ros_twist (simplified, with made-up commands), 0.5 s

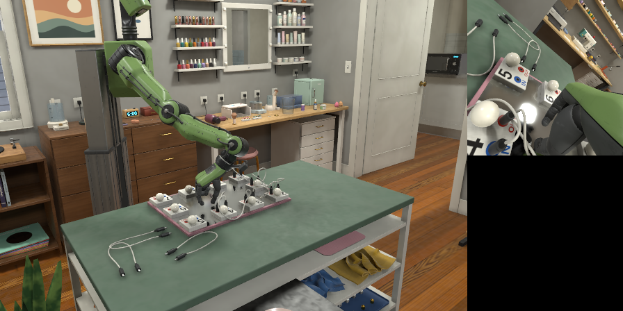R 419 -504 883, -7 16 -98, -94 -34 1, 12, tips 15 28 125, 15 65 125, 6 43 74, -10 40 66. Base. Camera 563 -1697 1415, -4 96 -29, 100 3 -2

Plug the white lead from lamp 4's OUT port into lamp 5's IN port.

twist: {linear: {x: 0.022, y: 0.000, z: -0.012}, angular: {x: -0.01, y: -0.08, z: -0.01}}
gripper: {position: 0.012}
thumb: {thumb_x: 0.000, thumb_y: 0.000, thumb_z: 0.000}
index: {index_x: 0.000, index_y: 0.000, index_z: 0.000}
middle: {middle_x: 0.000, middle_y: 0.000, middle_z: 0.000}
ring: {ring_x: 0.000, ring_y: 0.000, ring_z: 0.000}
cmd_vel: {linear: {x: 0.000, y: 0.000}, angular: {z: 0.000}}
